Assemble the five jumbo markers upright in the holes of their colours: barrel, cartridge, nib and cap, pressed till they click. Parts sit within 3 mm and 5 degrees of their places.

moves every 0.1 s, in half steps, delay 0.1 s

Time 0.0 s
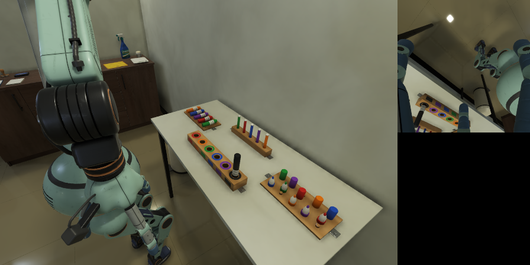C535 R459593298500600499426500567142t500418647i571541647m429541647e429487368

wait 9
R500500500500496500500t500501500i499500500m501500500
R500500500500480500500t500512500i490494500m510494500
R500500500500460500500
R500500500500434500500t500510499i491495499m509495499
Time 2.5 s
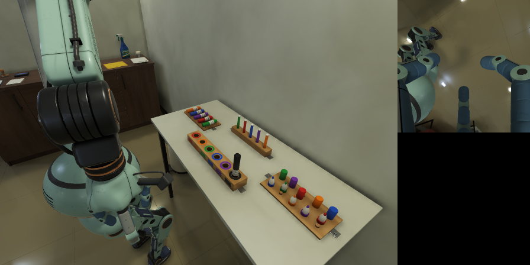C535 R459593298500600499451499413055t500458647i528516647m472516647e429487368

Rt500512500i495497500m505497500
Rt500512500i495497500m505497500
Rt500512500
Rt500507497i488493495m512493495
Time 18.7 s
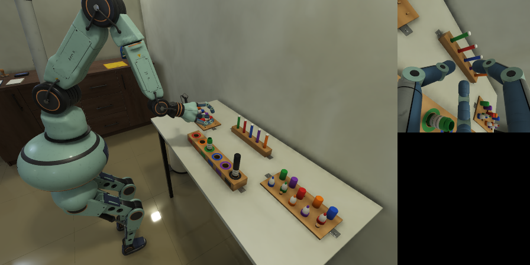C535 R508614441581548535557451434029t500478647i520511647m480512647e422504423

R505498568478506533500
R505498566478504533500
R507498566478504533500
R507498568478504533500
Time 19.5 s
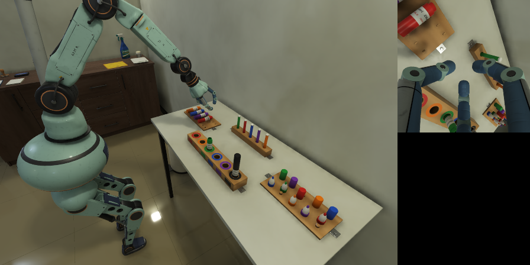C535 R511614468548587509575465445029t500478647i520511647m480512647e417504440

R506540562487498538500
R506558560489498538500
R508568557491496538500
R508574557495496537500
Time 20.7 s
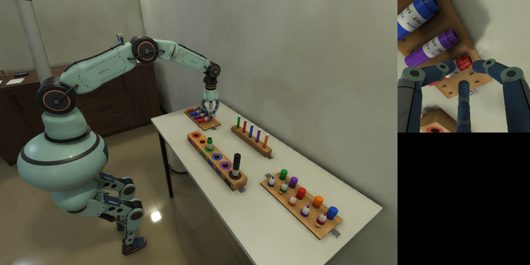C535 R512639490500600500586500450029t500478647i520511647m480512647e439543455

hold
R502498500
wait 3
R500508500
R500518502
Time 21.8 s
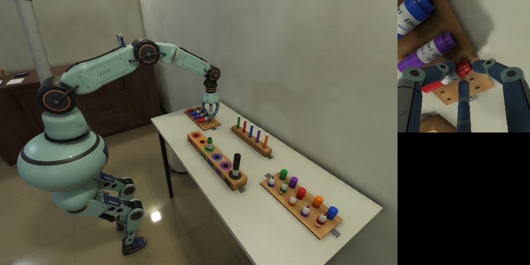C535 R512645491500600500586500450029t500478647i520511647m480512647e441547456

R500512500
hold
R500500500
Rt500505500i496497500m504497500
hold
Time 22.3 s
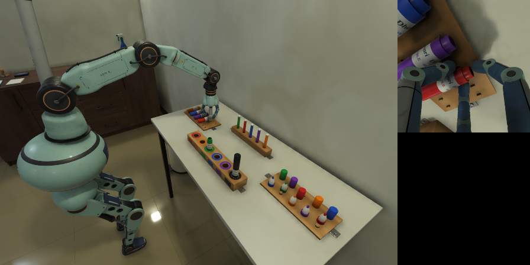C535 R512647491500600500586500450029t500478647i520511647m480512647e441548456

Rt500501500i495497500m502499500
Rt500503499i498500499m502498499
Rt500507497i495497497m507495496
Rt500511495i490495494m512492493
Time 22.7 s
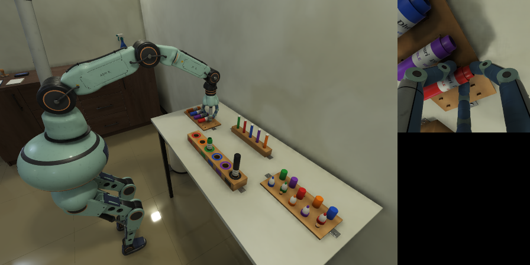C535 R512647491500600500586500450024t500479647i515509646m482511647e441548456

Rt500513494i488493493m514490492
Ri491495495
R500492500
R500478500t500510496i493496497m510491495
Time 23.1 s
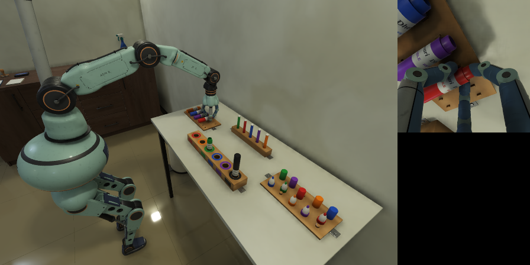C535 R512647491500600500586500450020t500481646i513507645m484511646e441547456

R500456498500500498500t500508497i495498498m508491496
R497432492501500494500
R492416485502500486500
R484410472505500475500
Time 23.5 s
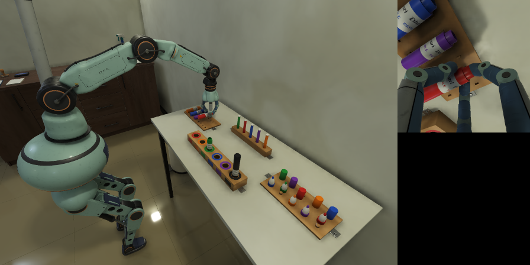C535 R512636490504600500586497450020t500481647i513508645m483511647e436535454

R481418464508502469500
R478438461508502467500
R480460460509502466500
R480480458511502466500
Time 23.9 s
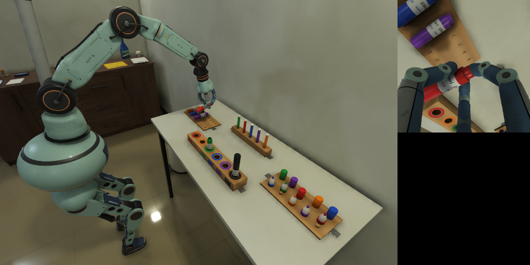C535 R508620482527596506583480448020t500481647i513508645m483511647e423512446

R480494456515502466500
R480500456518500467500i496498498m508490495
R480502458518500467500
R480502458520500469500
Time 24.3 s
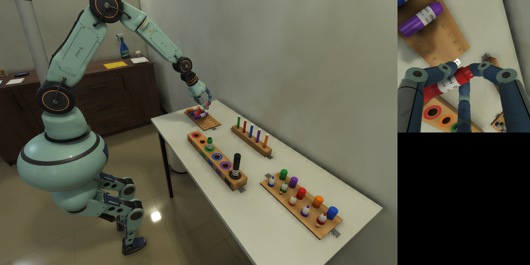C535 R505618474550585517576466444020t500481647i513508645m483511647e416503440

R480502456520498469500
R482502456520496469500
R482502456522496469500
R482502456522496469500
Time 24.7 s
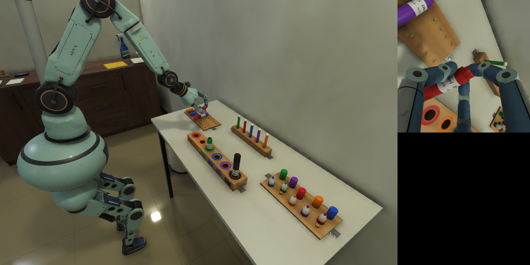C535 R501619465567568530569459440020t500481647i513508645m483511647e416501435

R482502456522496469500t500510496i496497498m509490494
R484502456522494469500t500511495i495496497m511489493
R484504456522494467500t500512495i493496497m512488493
R484504458520496467500t500512494i493496496
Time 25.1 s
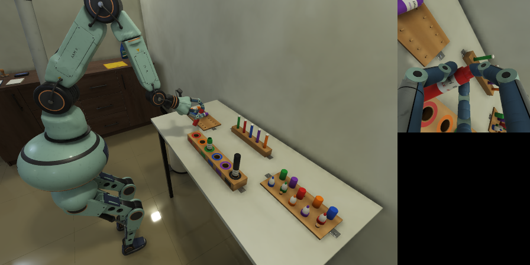C535 R497618455579545542561454435020t500481647i513507645m483510646e425508429

R482502458520498467500m512487493
R484502460520498467500
R484504458519498465500t500512495i493496497
R486504459517500465500
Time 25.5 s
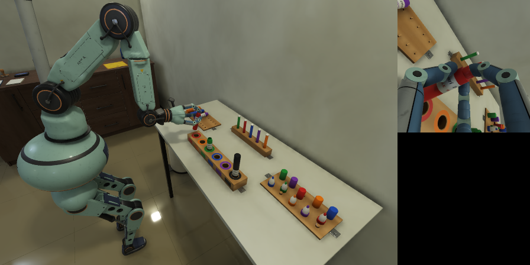C535 R493618447585519549551451429019t500481646i512507645m483510646e438522421

R487504465514500470500
R491502475511500478500
R496502486508500487500
hold
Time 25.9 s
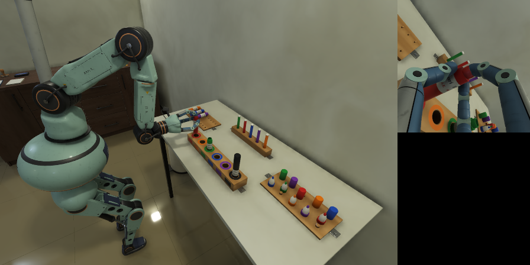C535 R490618440587498550542450424019t500481647i512507645m483510646e445534415

hold
R500500500
hold
R500504500i495496497
R500512502
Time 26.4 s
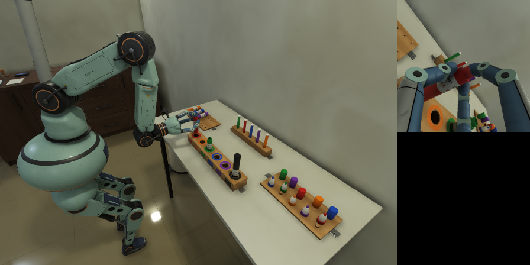C535 R490618440587496550541450424019t500481647i512507645m483510646e445535415

R500518502500500498500
R502520500
R502522500t500511495i497498498m510489493
R500526500t500509496i500499500m508490495
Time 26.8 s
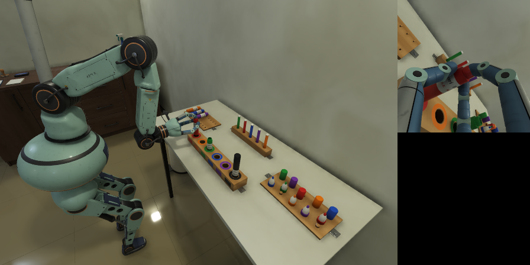C535 R491622440587495550541450424019t500481647i512507645m483510646e447540415

R500530500
R500532500t499510496m509490495
R500530500
R500522500
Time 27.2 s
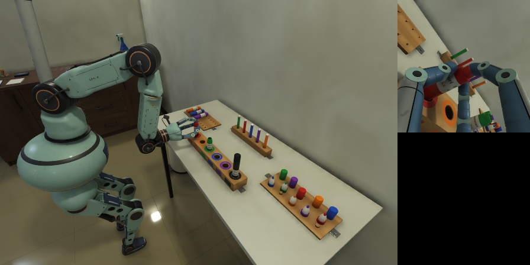C535 R491629440587495550541450424020t500481647i513507645m483510646e450546415

R500514500
R500506500
hold
hold
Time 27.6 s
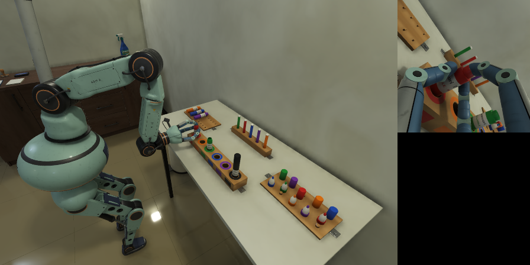C535 R491631440587495550541450424020t500481647i513507645m483510646e450548415

Rt500505498i499499500m505494498
R500502500t500499500i499500500m501500500
Rt500498500i502501500m498501500
Rt500496500i504502500m496502500
Rt500495499i508504500m495502499
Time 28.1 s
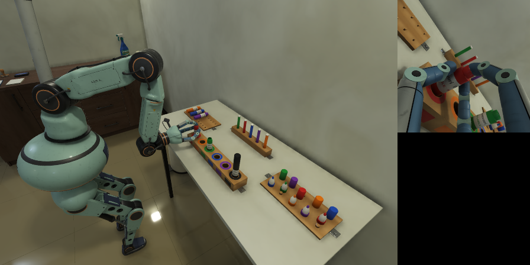C535 R491631440587495550541450424023t500478647i514508646m481512647e450549415

R500498500t500496500i507504501
R500486500t500498500m499500500
R500470500t500501500i501501501
R501448504498500502500t500504499i495498499m504497499
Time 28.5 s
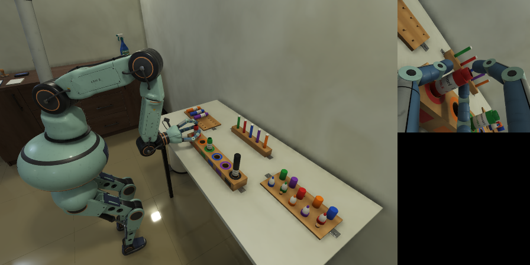C535 R491629440587495550541450424034t500474647i521512646m478513646e449545415

R503434510495500507500t500503500i499500500m502499500
R506446525490498516500t500504499i495497498m505497498
R509466537487498524500t500499500i501500500m499500500
R513482547484498530500t500500501i502501501m500500501
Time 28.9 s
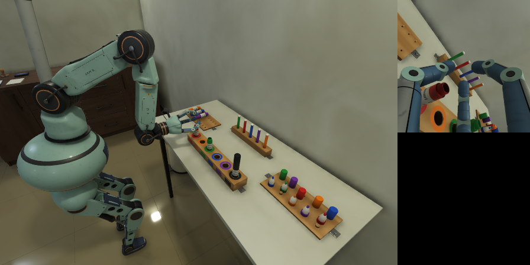C535 R492618444586505550546449427026t500478646i517510646m481511646e440526420

R511494549482498533500t500499501
R511496551481500535500
R513496551481502535500
R513496549480504533500
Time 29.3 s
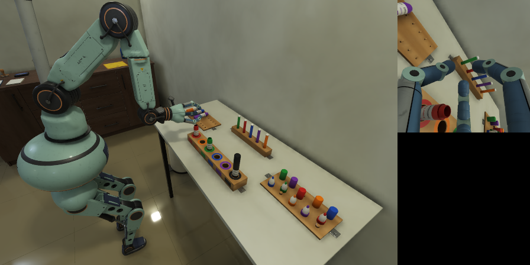C535 R494617454582532548558452434029t500477647i520511647m480511647e427509429

R513498551480504533500
R513498553479504535500
R513498553478504533500
R513498553478504533500
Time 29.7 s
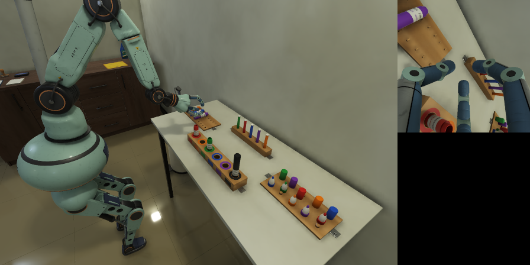C535 R497617465572557539566457438029t500477647i520511647m480511647e415501435

R513500553476504534500
R515498552476504534500
R513498553478502533500
R513500553478502533500
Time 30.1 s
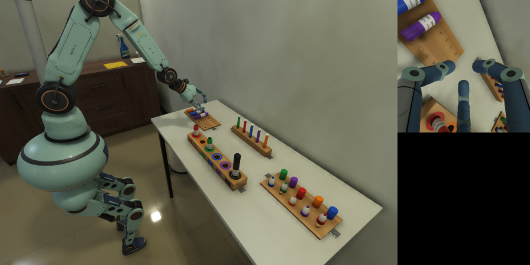C535 R500617476557578525574464443029t500477647i520512647m480511647e413501441

R515502550478502533500
R515510550481500535500
R515522552483498535500
R515542550485498536500
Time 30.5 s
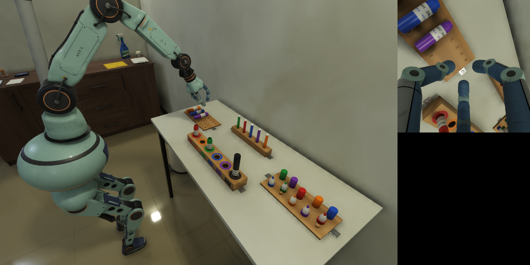C535 R503618487536592512581475447029t500477647i520512647m480511647e420510448

R515560548487498536500
R515570548489500536500
R514570546491500534500
R511556533493498525500
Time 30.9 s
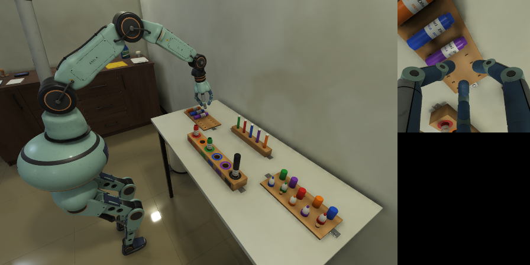C535 R505632497510599502586492449029t500477647i520512647m480511647e433533458

R507538521498498514500
R505516509501500506500
hold
hold
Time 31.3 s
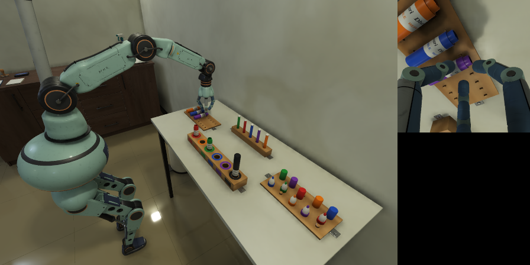C535 R506639501500600500586500450029t500477647i520512647m480511647e437543460

hold
R500508500
R500518500
R500528500
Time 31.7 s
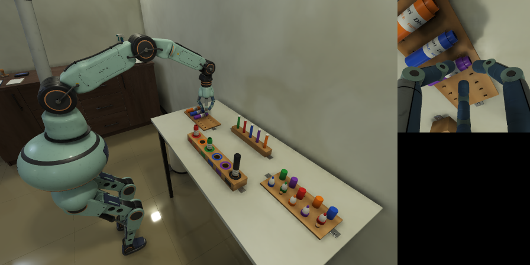C535 R506640501500600500586500450029t500477647i520512647m480511647e437543460

R502534500
R502532500
R500524500
hold
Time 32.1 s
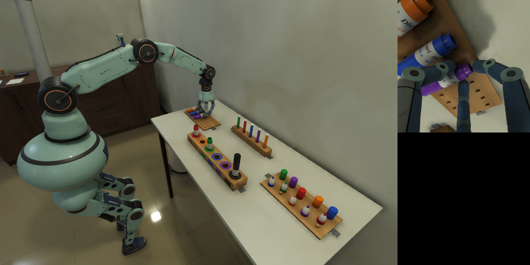C535 R506646501500600500586500450029t500477647i520512647m480511647e438547461

R498504500
Rt500506500i495497500m505497500
hold
Rt500501500i495497500m501499500
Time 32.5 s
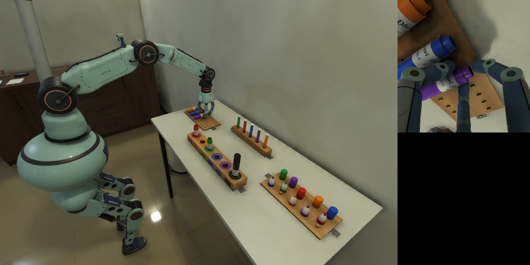C535 R506647501500600500586500450026t500479647i518510647m481511647e438547461

Rt500503499i497499499m504497498
Rt500508496i494496496m509494495
Rt500512494i489494493m514491492
R502498500t500513494i489494494m515490492
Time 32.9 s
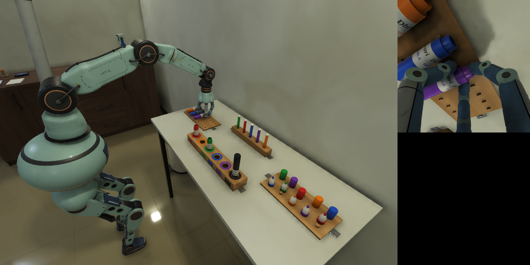C535 R506647501500600500586500450021t500480647i513508645m483511647e438547461

R502484500i491495495
R500466498
R500440488499500494500t500508497i495497498m509491495
R503418475498500488500i495498498m509490495
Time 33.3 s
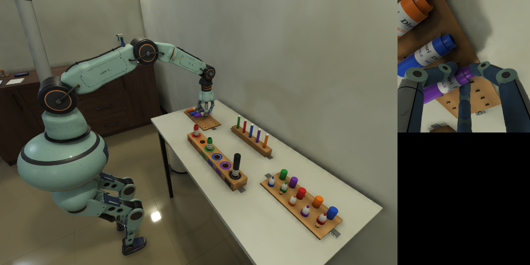C535 R506642501500600500586500450019t500481646i513507645m484512646e436542460

R504408453501502478500
R503414431502502469500m508490495
R503416419505502465500
R507422416505502463500t500509496m510490494
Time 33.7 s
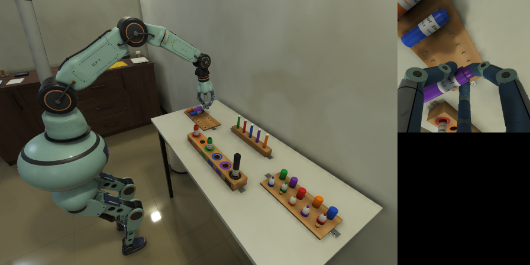C535 R508624489519598502585484449020t500481647i513507645m483511647e426517451

R507424416507504463500i496498498m509490495
R507428416507504465500t500510496i495497497m510489494
R506436414509504464500i494497497m511489493
R506450414511504464500t500511495i493497497m512488493
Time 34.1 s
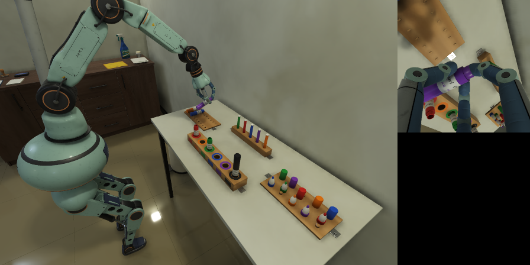C535 R510607471545589507576465445020t500481647i512507645m483511647e413500439

R508470412515502464500t500512494i492496496m513488492
R510488410517502463500
R513496403519502465500t500510496i495497498m511488494
R515500401519500465500t500509496i496498498m509489494
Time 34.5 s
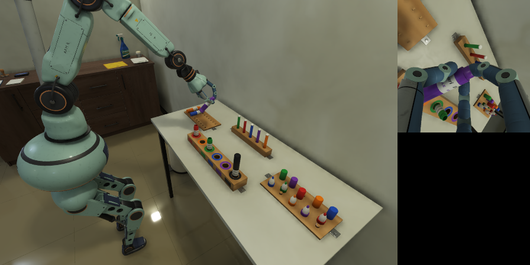C535 R512601452568572516564453439019t500481646i512507645m483511646e408495430

R513500401520498467500t500510496i495497498m511488494
R512500397522496467500t500512495i494496497m513487492
R512502397522496467500i493496497
R514502397521496465500
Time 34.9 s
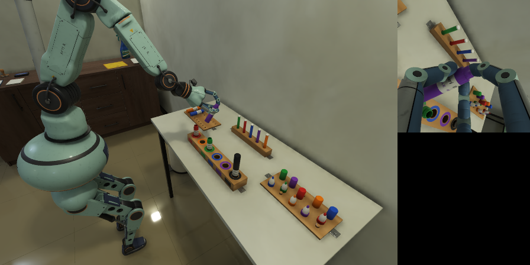C535 R515601431582551527554449433019t500481647i512507645m483510647e415499419

R516504399522494467500
R516510399522492467500
R516526395522490467500
R514544399520490467500
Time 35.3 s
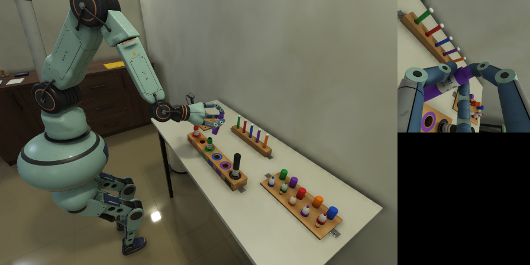C535 R518602409589524538545449427019t500481647i512507645m483510647e429512402

R513562405518490469500
R513568415517488473500
R510558438511490480500
R504542459506494487500t500509496i499500499m509489494
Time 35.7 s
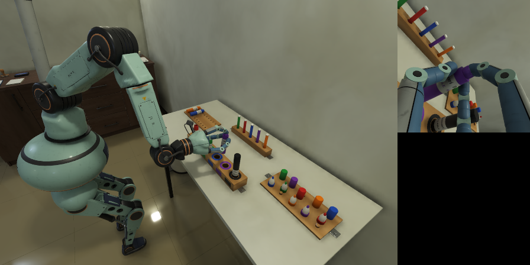C535 R521615390588501548542450424019t500481647i512507645m483510647e439536383

R502520482503498494500
R501506494t500510496
Rm510489494
hold
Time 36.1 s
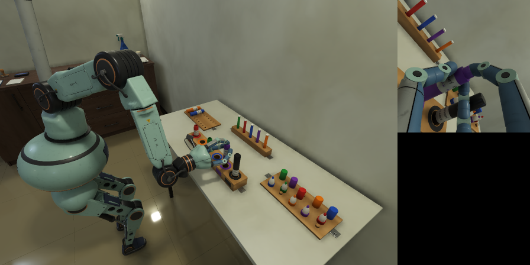C535 R521618386587496549541450424020t500481647i512508645m483510647e440541380

R500502500
R500508500500500498500
R500516498
R500520498
R500520498498500498500
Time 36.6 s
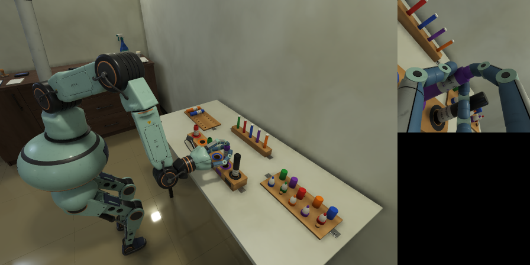C535 R521621386587495549541450424020t500481647i512508645m483510647e441544379

R500524498
R500528498500500500500
R500530500
R500532500
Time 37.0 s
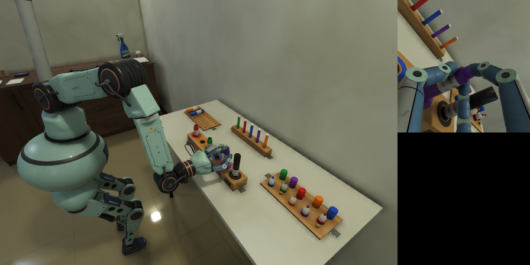C535 R521626385587495549540449424020t500481647i512508645m483510647e442549378

R500526500
R500520500i499498500
hold
hold
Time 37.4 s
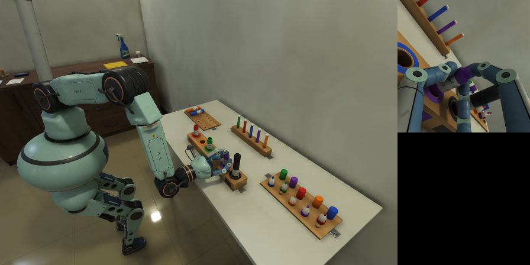C535 R521631386587495549540449424020t500481647i512507645m483510647e443553378

R500500500
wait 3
Rt500505498i500499500m505494497
R500502500t500501500i499500500m501500500
Rt500498500i502501500m498501500
Rt500496500i504502500m496502500
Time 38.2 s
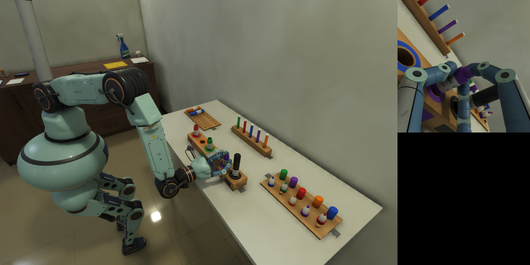C535 R521632386587495549540449424021t500479647i512508646m482511647e443553378

Rt500494499i508505500m495502499
R500498500i508504501
R500486500t500498500m498501500
R500470500t500501500i502501501
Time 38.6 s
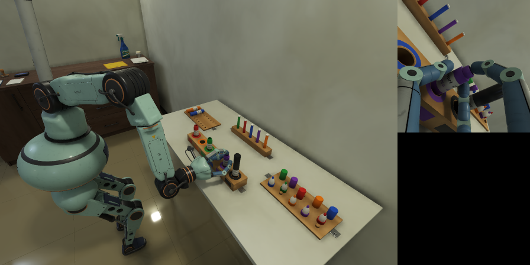C535 R521631386587495549540449424034t500474646i520511646m478513646e443552378

R500446502t500504499i495497499m505497499
R499426506498500502500t500503500i499499500m503498500
R495430523497504506500t500503499i496498498m504497498
R492446546494506513500t500499500i501501500m499500500
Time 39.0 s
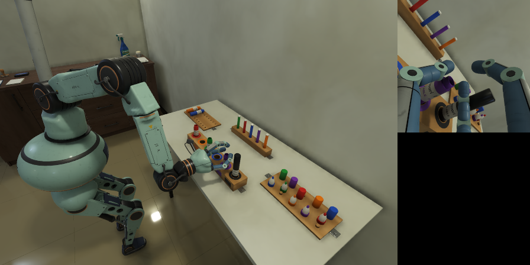C535 R521619386587497549541449424029t500477646i518510646m480511646e440538382

R488470574489508522500t500500501i501501501m500500501
R485486595484508528500t500500501
R482494603480506531500
R482496605480504531500
